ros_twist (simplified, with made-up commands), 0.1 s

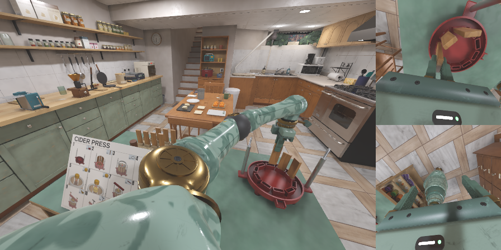R 298 -395 270, 0 1 -100, -57 -82 -1, 110. L 545 563 166, 0 -1 -100, -38 -92 1, 11. Base. Head 84 28. Camera 73 91 558, 9 88 -46, 100 -10 0

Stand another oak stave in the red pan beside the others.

right_twist: {linear: {x: 0.000, y: 0.000, z: 0.000}, angular: {x: 0.00, y: 0.00, z: 0.00}}
right_gripper: {position: 0.110}
left_twist: {linear: {x: -0.005, y: 0.000, z: -0.006}, angular: {x: 0.00, y: 0.00, z: 0.00}}
left_gripper: {position: 0.000}
cmd_vel: {linear: {x: 0.000, y: 0.000}, angular: {z: 0.00}}
head: {pan: 0.00, tilt: 0.00}
